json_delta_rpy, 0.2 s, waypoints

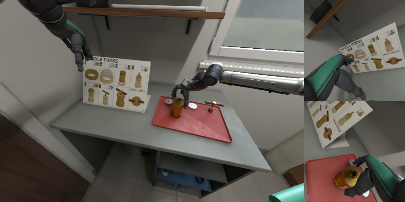R 547 -267 110, 1 1 -100, 98 22 1, 83, tips 15 -2 124, 24 95 126, 6 96 126, -10 40 66, -22 39 59. L 589 138 317, 0 0 -100, -100 0 0, 96, tips 15 12 123, 21 -106 124, 4 -106 125, -13 -107 122, -28 -104 102. Base. Camera 161 -19 450, 76 -18 -63, -21 -98 3

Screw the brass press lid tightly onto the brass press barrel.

{"right": {"position": {"x": 0.0, "y": 0.2, "z": 0.1}, "rotation": {"roll": 0.1, "pitch": 0.3, "yaw": -0.2}, "grip": 0.84, "thumb": {"thumb_x": 0.0, "thumb_y": 2.6, "thumb_z": 0.0}, "index": {"index_x": 0.0, "index_y": -2.0, "index_z": 0.0}, "middle": {"middle_x": 0.0, "middle_y": -2.1, "middle_z": 0.0}, "ring": {"ring_x": -0.1, "ring_y": -0.1, "ring_z": -0.7}, "little": {"little_x": 0.3, "little_y": 0.0, "little_z": -0.3}}, "left": {"position": {"x": -0.1, "y": 0.0, "z": 0.0}}, "base": {"forward": -0.1, "left": 0.1, "turn_left": 0.0}}
